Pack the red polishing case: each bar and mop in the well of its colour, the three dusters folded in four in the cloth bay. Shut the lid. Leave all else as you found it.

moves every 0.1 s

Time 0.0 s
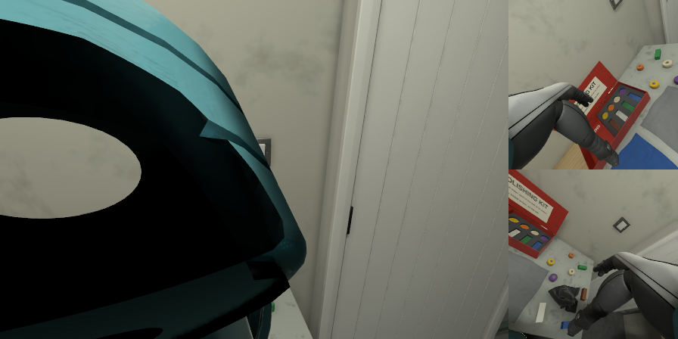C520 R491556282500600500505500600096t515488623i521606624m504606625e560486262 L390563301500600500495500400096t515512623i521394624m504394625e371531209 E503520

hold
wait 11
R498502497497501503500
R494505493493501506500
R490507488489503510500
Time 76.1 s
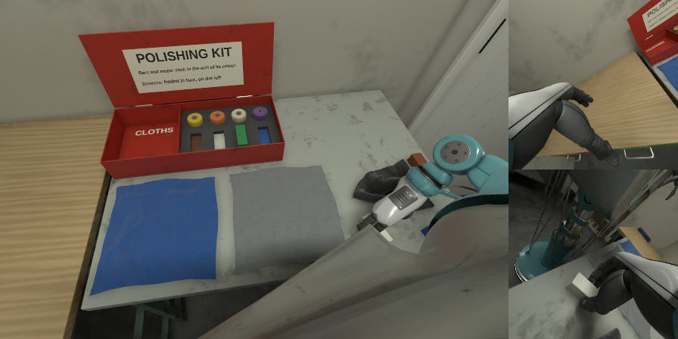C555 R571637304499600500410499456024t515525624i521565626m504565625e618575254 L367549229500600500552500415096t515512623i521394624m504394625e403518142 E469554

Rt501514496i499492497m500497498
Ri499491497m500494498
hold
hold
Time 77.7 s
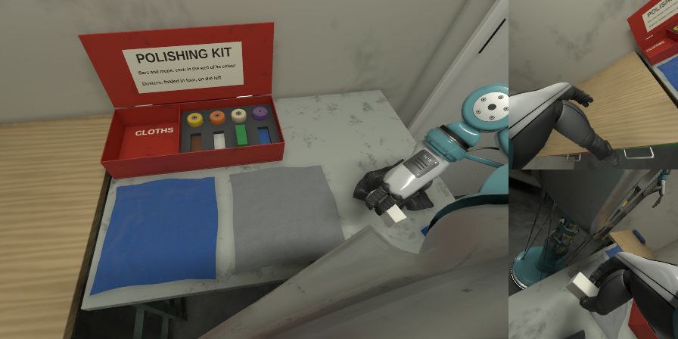C555 R565611308500600500409500458023t515526624i521564625m504564625e619574258 L367549229500600500552500415096t515512623i521394624m504394625e403518142 E469554

R466486523500503500500
R463495525500503500500
R461499526500504500500e494499544
R461500526500504501500
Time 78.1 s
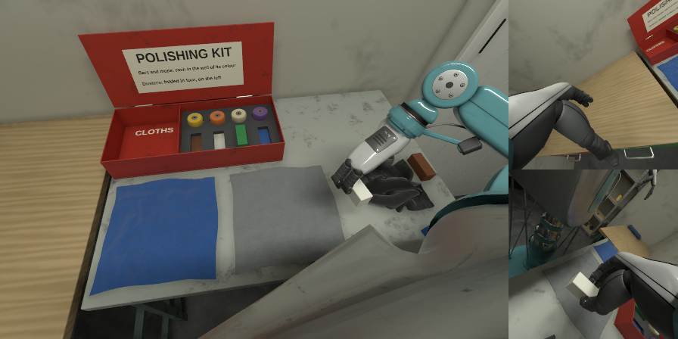C555 R550609317500600499408500462023t515526624i521564625m504564625e618572277 L367549229500600500552500415096t515512623i521394624m504394625e403517142 E469554

R461501526500504501500
R461501526500504501500
R461500527501504501500t500513497i500491498
R462500527501504501500e481491541
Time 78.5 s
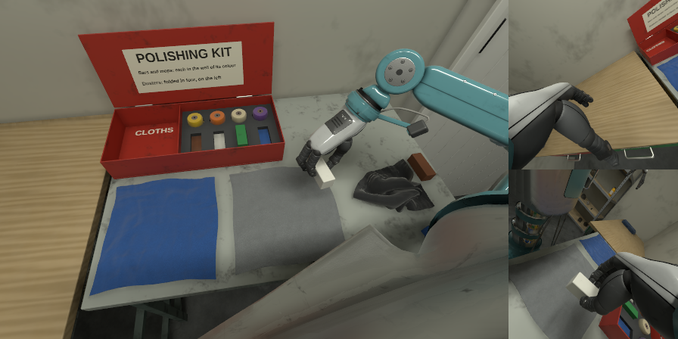C555 R534609328500600499406500467023t515526624i521564625m504564625e614566296 L367549229500600500552500415096t515512623i521394624m504394625e403517142 E469554

R463500526501504501500e473507534
R462501525501503501500
R461500525500503501500
R461500526500503500500
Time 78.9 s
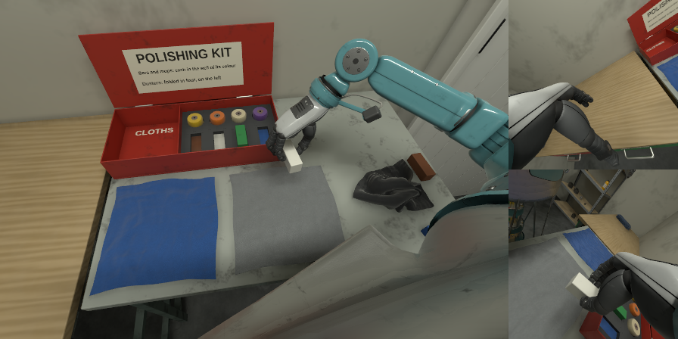C555 R519609339500600499404499471023t515526624i521564625m504564625e601572308 L367549229500600500552500415096t515512623i521394624m504394625e403518142 E469554

R461500526501504500500
R461500526501504500500
R461500526500504501500
R461499526500503501500
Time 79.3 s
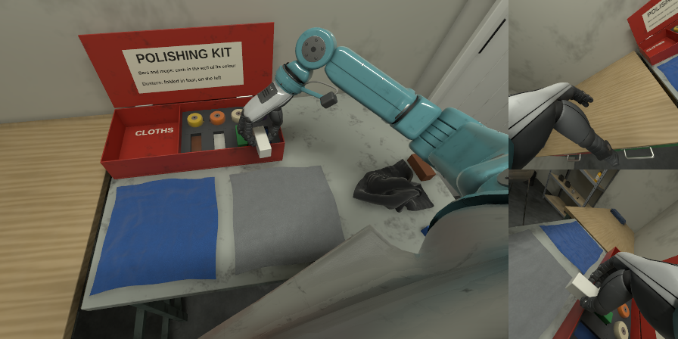C555 R502610349500600499403499477023t515526624i521564625m504564625e583579317 L367549229500600500552500415096t515512623i521394624m504394625e403518142 E469554

R461500525501503500500
R462500525501504500500
R462500525501504500500
R462501525500503501500
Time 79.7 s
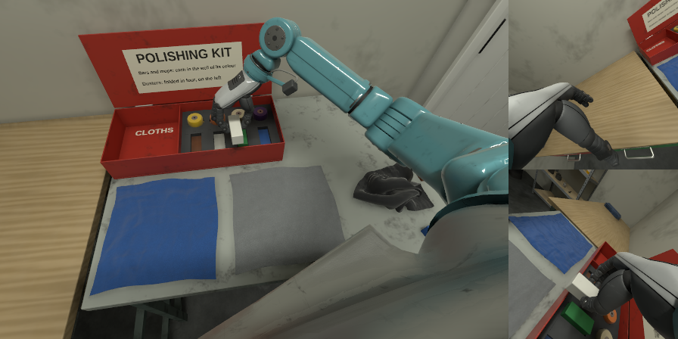C555 R486610360500600499402500481023t515526624i521564625m504564625e565579324 L367549229500600500552500415096t515512623i521394624m504394625e403518142 E469554

R464506523500503501500
R471513519501503500500
R482520512
R492524506
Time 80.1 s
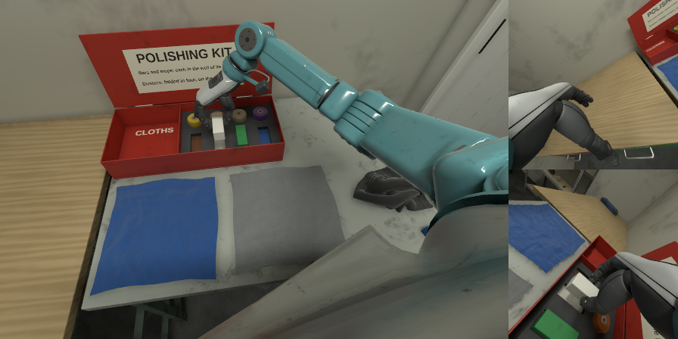C555 R476616367500600499401500484023t515526624i521564625m504564625e551577326 L367549229500600500552500415096t515512623i521394624m504394625e403518142 E469554

R498526502
R500523501
R500517500
R500510500
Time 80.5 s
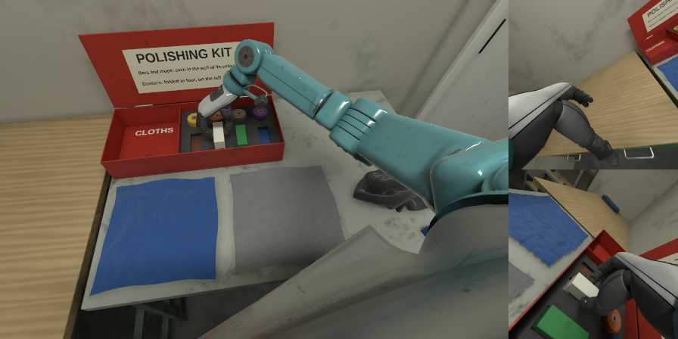C555 R476624367500600499401500484023t515526624i521564625m504564625e549580324 L367549229500600500552500415096t515512623i521394624m504394625e403518142 E469554

hold
hold
hold
R500501500500501500500
R500502499
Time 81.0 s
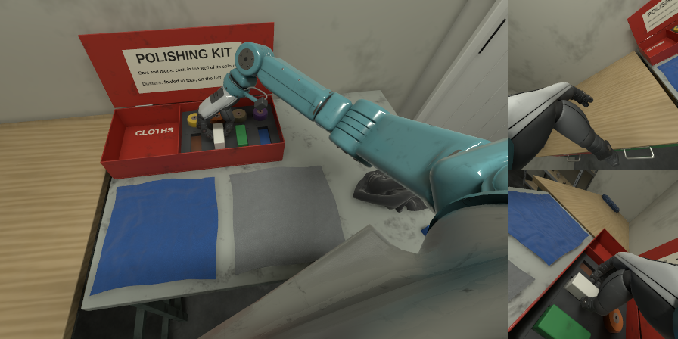C555 R476625367500600500401500485023t515526624i521564625m504564625e549580324 L367549229500600500552500415096t515512623i521394624m504394625e403518142 E469554

R499504499499501501500
R499505500
R499506500
R500506500
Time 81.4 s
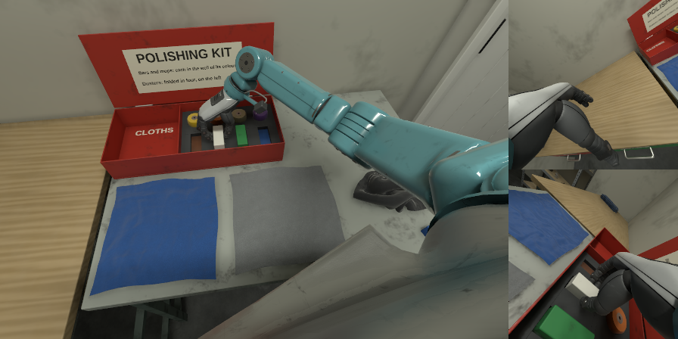C555 R475627367499600499401499486023t515526624i521564625m504564625e548581323 L367549229500600500552500415096t515512623i521394624m504394625e403518142 E469554

R500505500
hold
hold
R500501500
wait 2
Rt501507499i500496499m500498500
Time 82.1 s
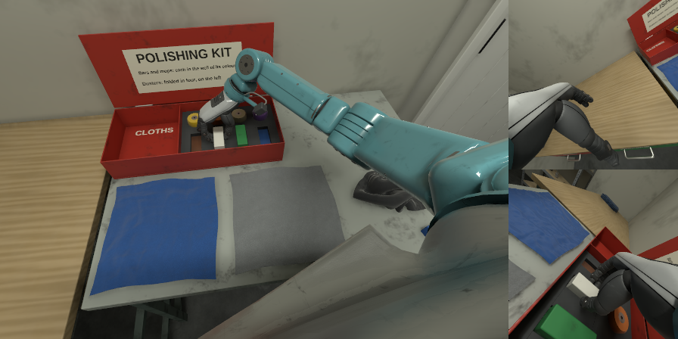C555 R475628367499600499401499486023t515526624i521564625m504564625e548581323 L367549229500600500552500415096t515512623i521394624m504394625e403518142 E469554

Rt501500500i500499500m500499500
Rt500499500i500501500m500501500
Rt500498500i500502500m500502500
Rt500498500i500502500
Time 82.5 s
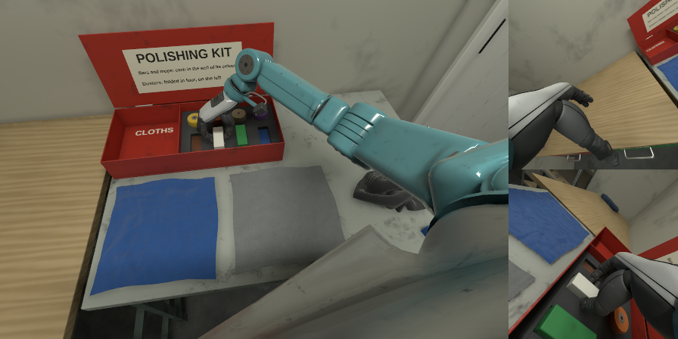C555 R475628367499600499401499486027t515524624i521566626m504566626e548581323 L367549229500600500552500415096t515512623i521394624m504394625e403518142 E469554

Rt500497500i500503500m500503500
Rt500496500m500503500
Rt500496500
Rt500496500
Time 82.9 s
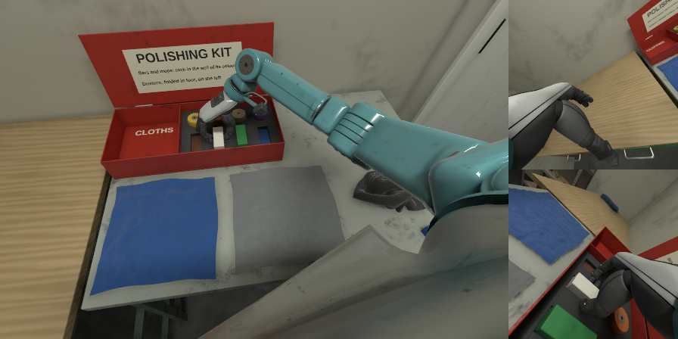C555 R475628367499600499401499486032t515522624i521568626m504569625e548581323 L367549229500600500552500415096t515512623i521394624m504394625e403518142 E469554

hold
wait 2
R500498500m500500499
R500494499
R500486500t500501501i500502500m500501500
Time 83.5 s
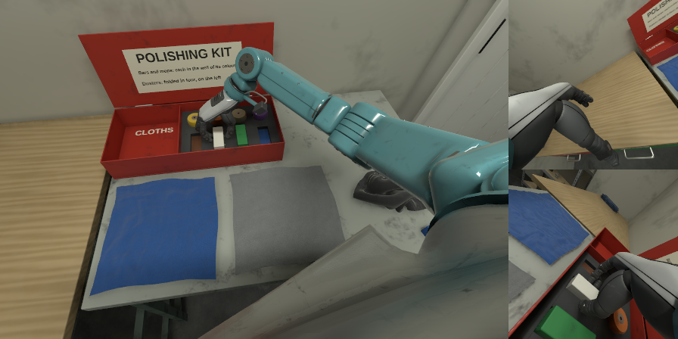C555 R475627367499600499401499486034t515519624i521569626m504569625e548581323 L367549229500600500552500415096t515512623i521394624m504394625e403518142 E469554

R500479500t500503501
R501469499t500503500m500502501
R505463496i500501500
R519469495i500501500
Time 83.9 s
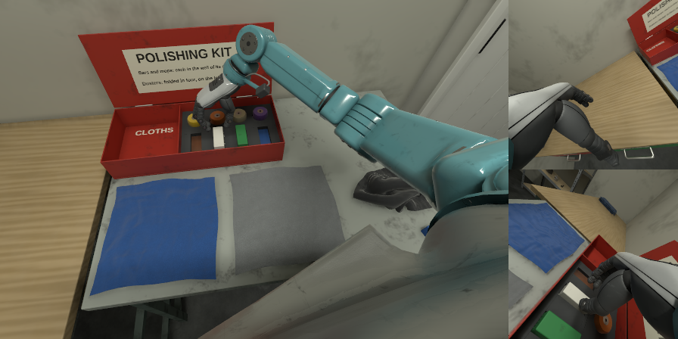C555 R477614366499600499401499486033t515522624i521571626m504571626e551578325 L367549229500600500552500415096t515512623i521394624m504394625e403518142 E469554

R534482494t500499500i500501500m500501500
R544494494i500501500
R546499494i500501500m500502500
R546501495
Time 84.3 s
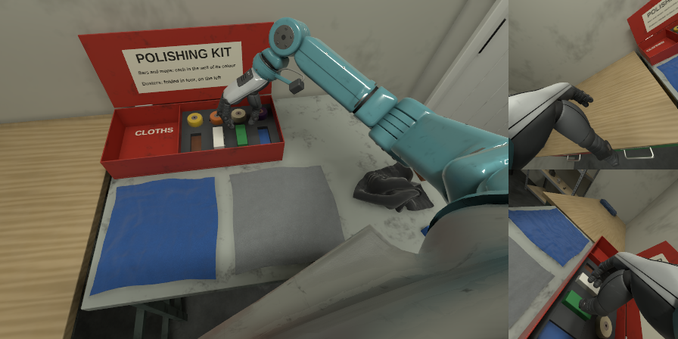C555 R495611363499600499401499486035t515522624i521572626m504572626e566579323 L367549229500600500552500415096t515512623i521394624m504394625e403518142 E469554

R546502495500499499500t500499500i500501500
R547502495
R547502494t500498500i500502500m500501500
R547502495i500501500
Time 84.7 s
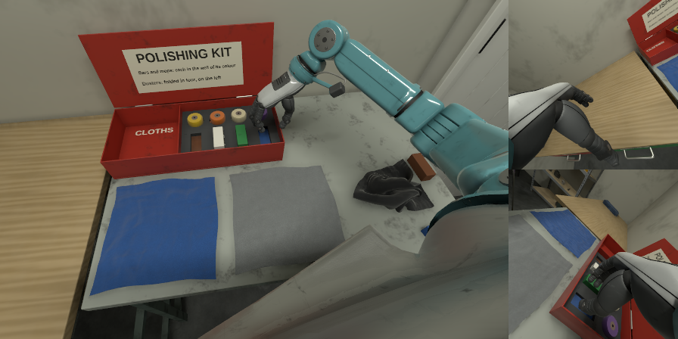C555 R514612361499600499401499485038t515521624i521573626m504573626e583578318 L367549229500600500552500415096t515512623i521394624m504394625e403518142 E469554

R546502495500499500500i500501500m500501500
R546502495
R546502494t500499500i500501500m500501500
R547502494
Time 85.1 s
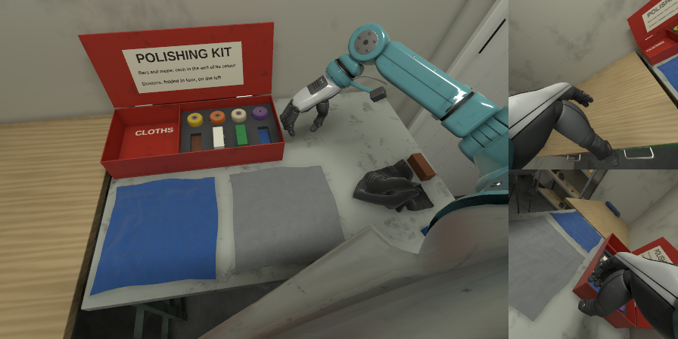C555 R533613359499600500401499484040t515520624i521574626m504574626e598573311 L367549229500600500552500415096t515512623i521394624m504394625e403518142 E469554

R547501495t500498500i500502500m500501500
R547501495499499499500
R546502495m500501500
R546502494
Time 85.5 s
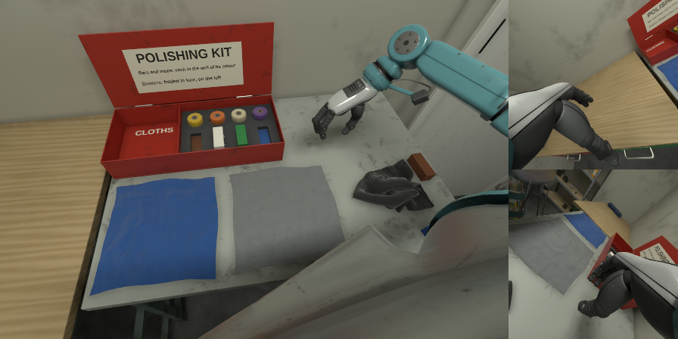C555 R553613357499600499401499483042t514518624i521576626m504575626e609565304 L367549229500600500552500415096t515512623i521394624m504394625e403518142 E469554

R547502494t501499500i500501500m500502500
R547502494
R547502494t500498500i500501500
R547502495500499499500t500499500
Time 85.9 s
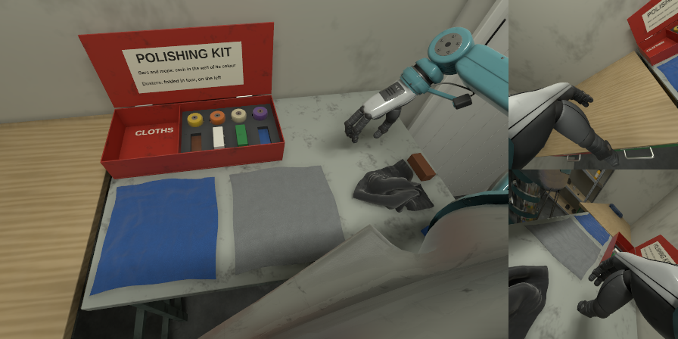C555 R572614355499600499401499483045t515517624i521577626m504577626e615563296 L367549229500600500552500415096t515512623i521394624m504394625e403518142 E469554

R547502495t500498500i500501500m500501500
R546503494t500499500
R546503494t500499500i500502500
R547503494t500499500
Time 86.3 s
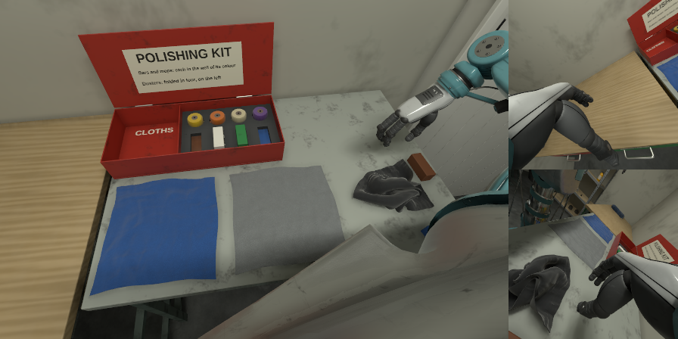C555 R589614353499600500402499482047t515516624i521578626m504578626e617564291 L367549229500600500552500415096t515512623i521394624m504394625e403518142 E469554

R547503494500499499500m501501500
R547504494t500499500
R545508495t500499500
R537519496e499494508
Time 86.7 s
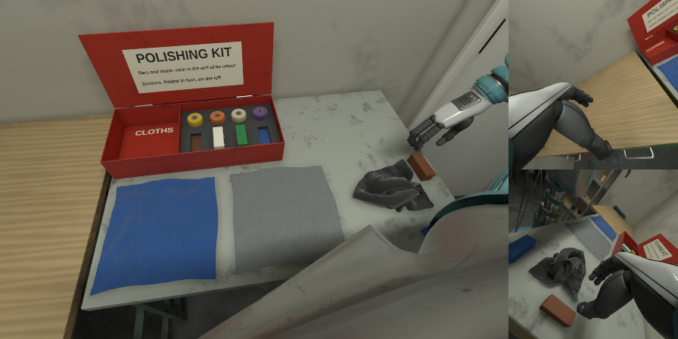C555 R610617351499600500402499482049t515515624i521579626m505579626e617563291 L367549229500600500552500415096t515512623i521394624m504394625e403518142 E469554

R526530497e496498510
R514536498
R505535500
R501529500
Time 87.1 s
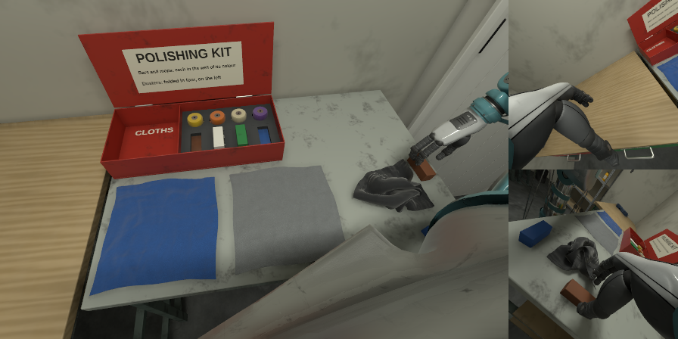C555 R616631350500600500402500482049t515515624i521579626m505579626e615564295 L367549229500600500552500415096t515512623i521394624m504394625e403518142 E469554

R500522500
R499515500
R500510500
hold
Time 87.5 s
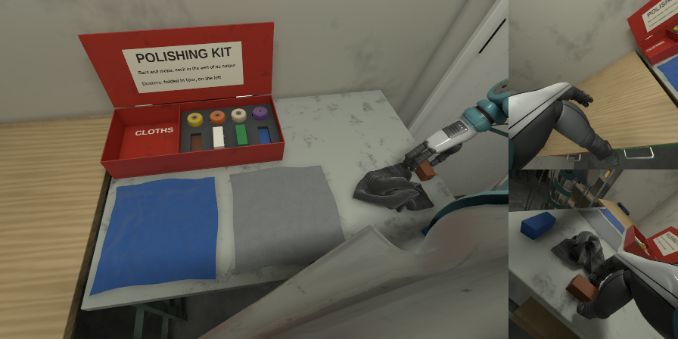C555 R616636350500600500402500482049t515515624i521579626m505579626e612568298 L367549229500600500552500415096t515512623i521394624m504394625e403518142 E469554

R500501500
hold
hold
Rt500505500i500494500m500494500
hold
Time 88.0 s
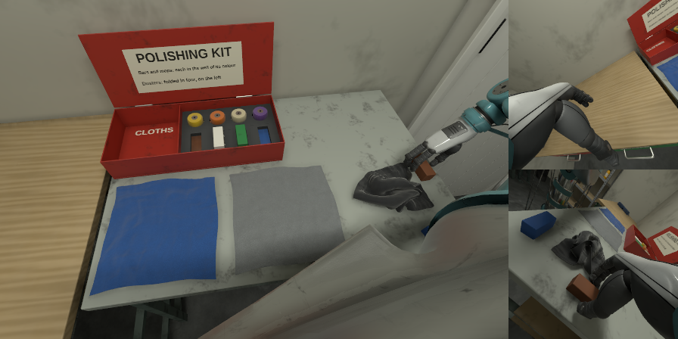C555 R616636350500600500402500482044t515517624i521576626m505576626e612568298 L367549229500600500552500415096t515512623i521394624m504394625e403518142 E469554

Rt500505500i500494500m500494500
Rt500504500i500494500m500494500
Rt500504500i500494500m500494500
Rt500504500i500494500m500494500
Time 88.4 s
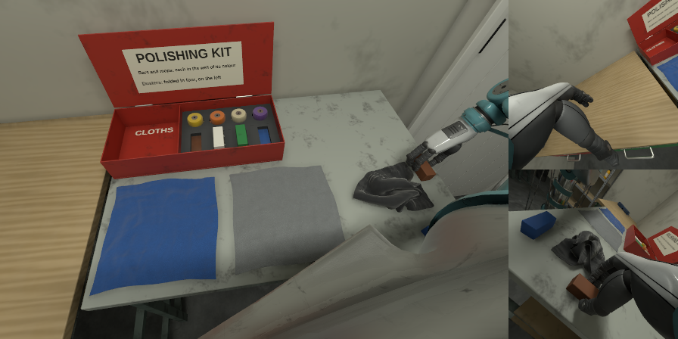C555 R616636350500600500402500482032t515522624i521568626m505568626e612568298 L367549229500600500552500415096t515512623i521394624m504394625e403518142 E469554

Rt500504500i500493500m499494500
Rt500505500i500493500m499494500
Rt500505500i500493499m500494499
Rt500502499i500497499m500498499
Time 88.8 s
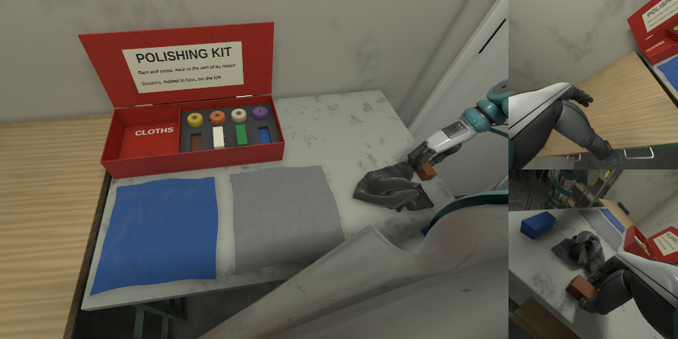C555 R616636350500600500402500482025t515523625i521563626m504563626e612568298 L367549229500600500552500415096t515512623i521394624m504394625e403518142 E469554

Rt501508498i500495498m500498498
Rt501514496i499493497m500497498
Rt501515496i499491497m500496498
Rt501514497
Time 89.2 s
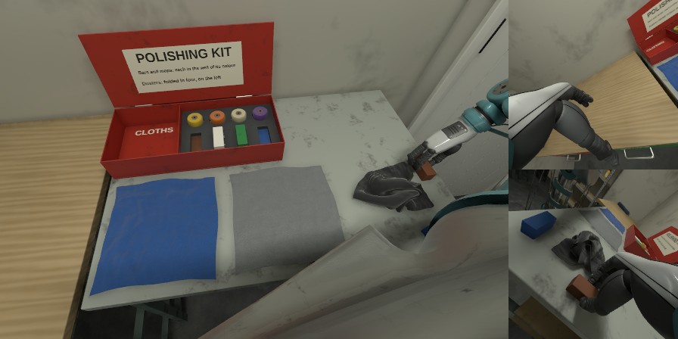C555 R616636350500600500402500482023t515525624i521563625m504563625e612568298 L367549229500600500552500415096t515512623i521394624m504394625e403518142 E469554

hold
hold
R500494501
R500485501
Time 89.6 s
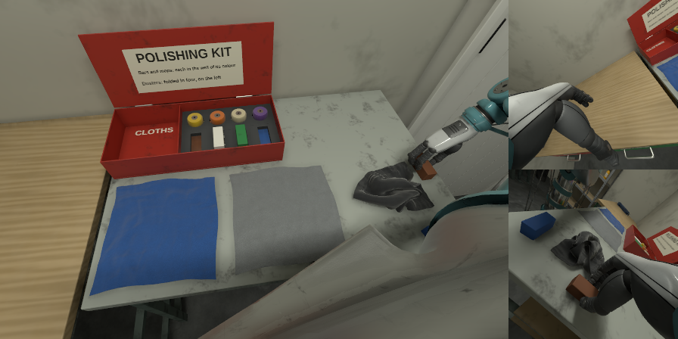C555 R616635350500600500402500482023t515525624i521563625m504563625e612567297 L367549229500600500552500415096t515512623i521394624m504394625e403518142 E469554

R500472500
R500462499
R497456500
R492455501
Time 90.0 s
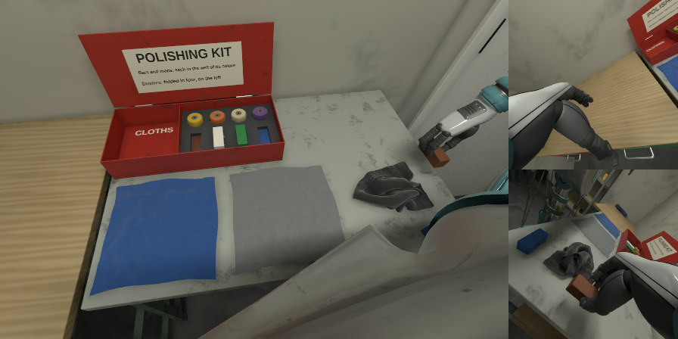C555 R615619350500600500402500482023t515525624i521563625m504563625e617562293 L367549229500600500552500415096t515512623i521394624m504394625e403518142 E469554

R481462501
R469472502
R460484504e501502495
R455493505e500501498
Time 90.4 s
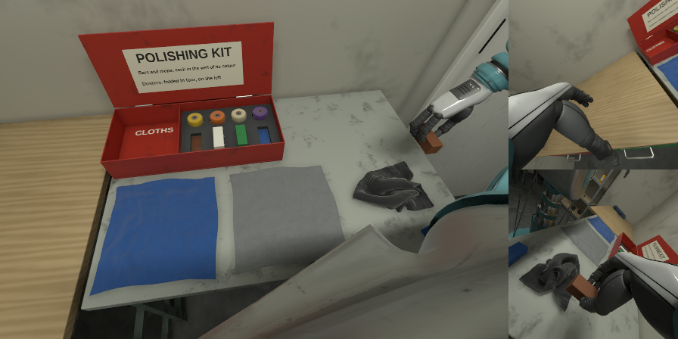C555 R601609351501600500402501482023t515525624i521563625m504563625e618561290 L367549229500600500552500415096t515512623i521394624m504394625e403518142 E469554

R453499504
R453500504500501501500
R453500505
R453500505
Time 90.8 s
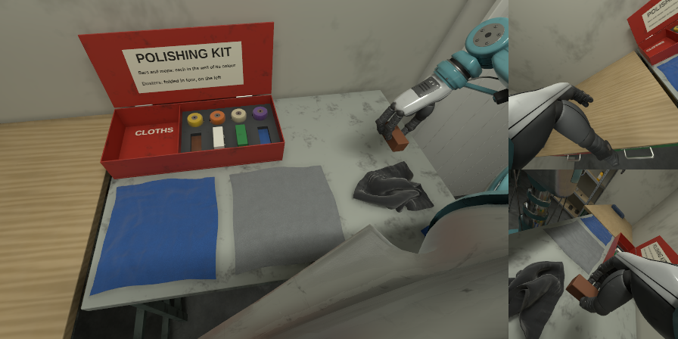C555 R584609352501600500402501482023t515525624i521563625m504563625e618561292 L367549229500600500552500415096t515512623i521394624m504394625e403518142 E469554

R453500505
R452500505e496489515
R452500505e495483519
R453500505e494479521
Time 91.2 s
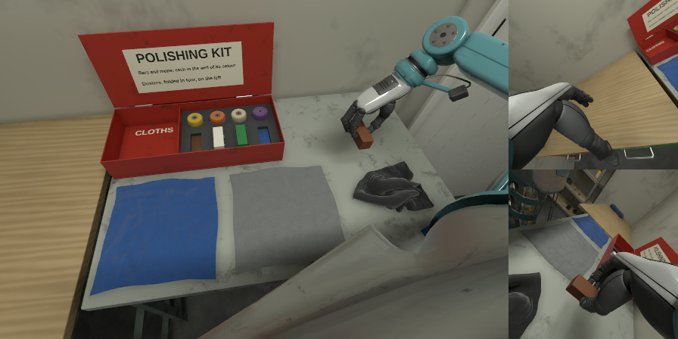C555 R562609354501600499402501482023t515525624i521563625m504563625e616557298 L367549229500600500552500415096t515512623i521394624m504394625e403518142 E469554

R457500505
R463500504501501500500e490493518
R463500505e486517513
R458501505500501501500
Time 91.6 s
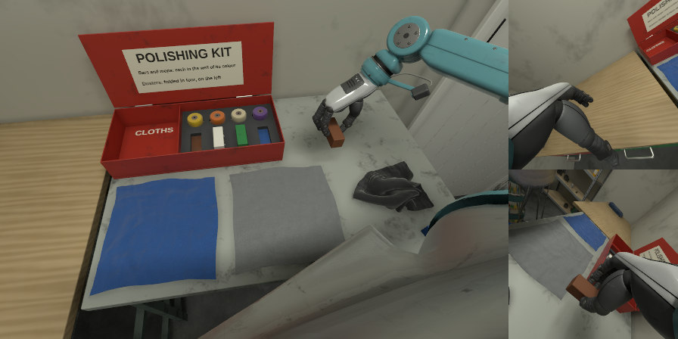C555 R546609356501600500401501483023t515525624i521563625m504563625e611555306 L367549229500600500552500415096t515512623i521394624m504394625e403518142 E469554

R453500506500501501500
R452500505
R453499505
R453499505
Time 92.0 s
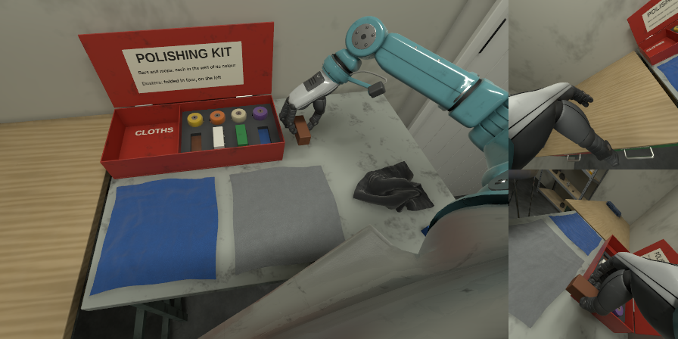C555 R526609358501600500401501484023t515525624i521563625m504563625e599567313 L367549229500600500552500415096t515512623i521394624m504394625e403518142 E469554

R453499505
R453500504
R453500504500501500500t500514497
R453500504
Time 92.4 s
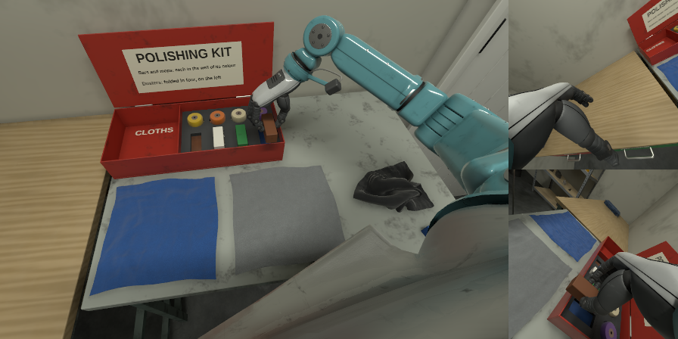C555 R507609359501600499401501484023t515525624i521563625m504563625e584574320 L367549229500600500552500415096t515512623i521394624m504394625e403518142 E469554

R454499504
R454499504
R453499504
R453500504501501500500
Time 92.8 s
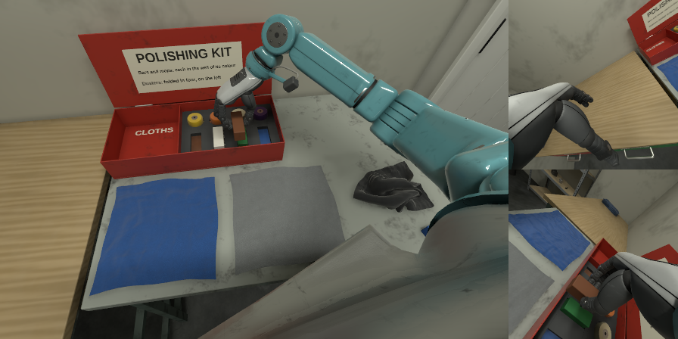C555 R487609361501600499401501485023t514525624i521563625m504564625e566576325 L367549229500600500552500415096t515512623i521394624m504394625e403518142 E469554

R453500504
R453500504
R454501504
R455505504
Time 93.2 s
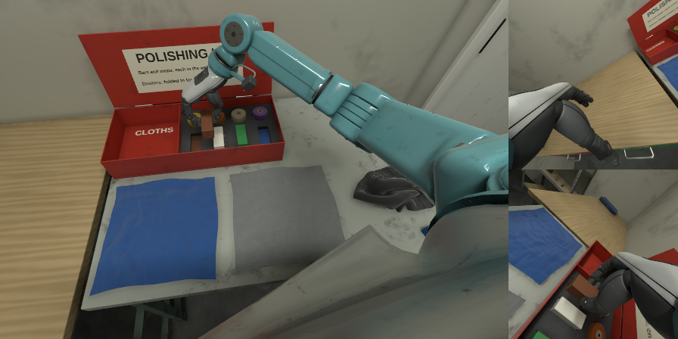C555 R468610363501600500401501485023t514525624i521563625m504564625e548575327 L367549229500600500552500415096t515512623i521394624m504394625e403518142 E469554

R463511504
R476518502
R489524501
R497526501
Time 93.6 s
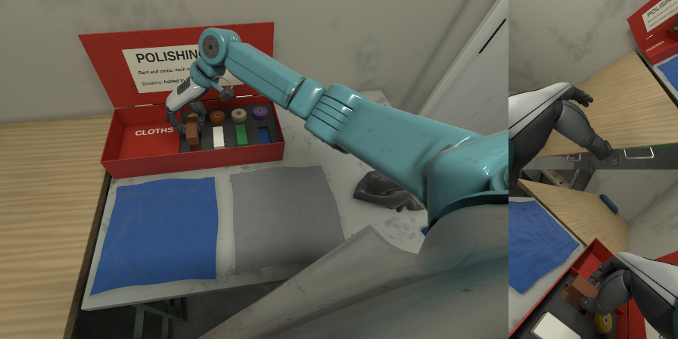C555 R459618364501600500401501486023t514525624i521563625m504564625e537574326 L367549229500600500552500415096t515512623i521394624m504394625e403518142 E469554

R499523500
R500516500
R500509500
hold
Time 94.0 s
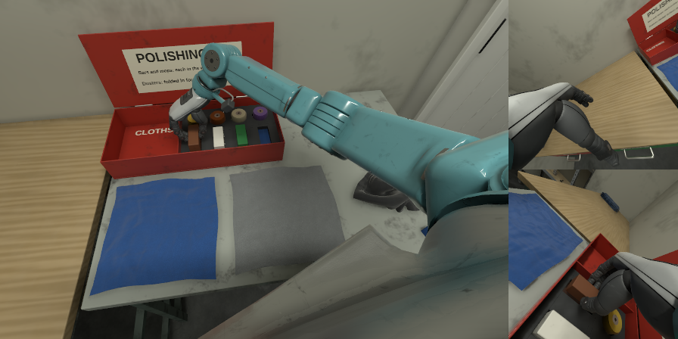C555 R459624364501600500401501486023t514525624i521563625m504564625e536576325 L367549229500600500552500415096t515512623i521394624m504394625e403518142 E469554

hold
hold
R500500500500501500500
R500502500
R501503500501501500500
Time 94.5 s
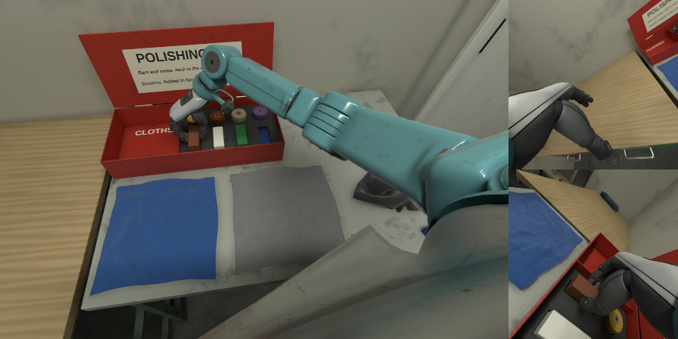C555 R459624364501600500401501486023t514525624i521563625m504564625e536576324 L367549229500600500552500415096t515512623i521394624m504394625e403518142 E469554

R500504500501501500500
R500505500
R500505500
R500504500
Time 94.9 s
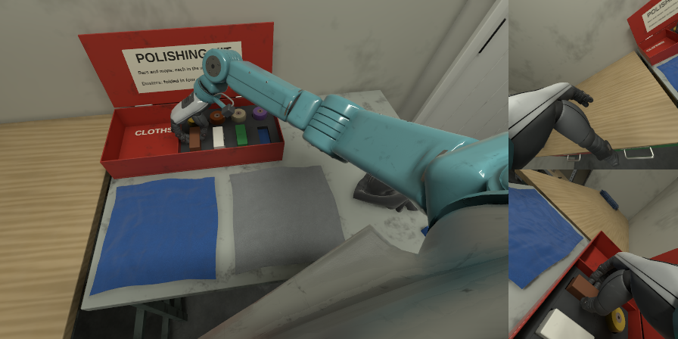C555 R459626364501600501401501487023t514525624i521563625m504563625e536577324 L367549229500600500552500415096t515512623i521394624m504394625e403518142 E469554

R499503500
R499503499
hold
hold
Rt502514497m501497500
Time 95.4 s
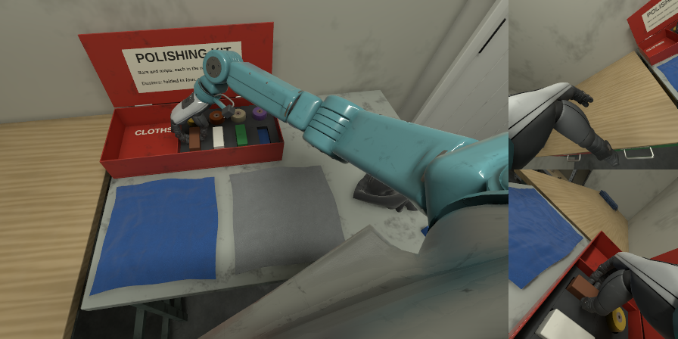C555 R459626364500600501401500487023t514525624i521563625m504563625e536578324 L367549229500600500552500415096t515512623i521394624m504394625e403518142 E469554

hold
R500502499
R500501499
R501500499
R501498500
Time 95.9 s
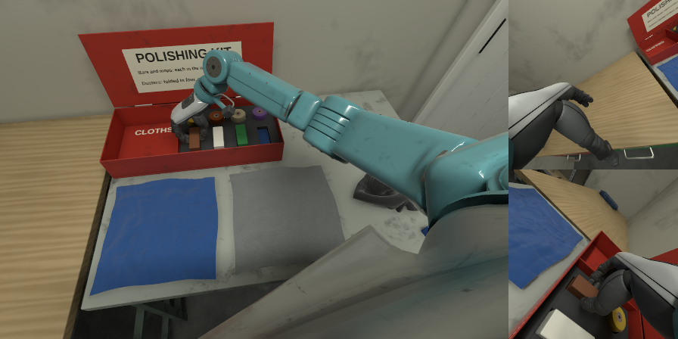C555 R459626364500600501401501487023t515525624i521563625m504563626e536578324 L367549229500600500552500415096t515512623i521394624m504394625e403518142 E469554

R501499500
hold
R501501500
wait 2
R501502500
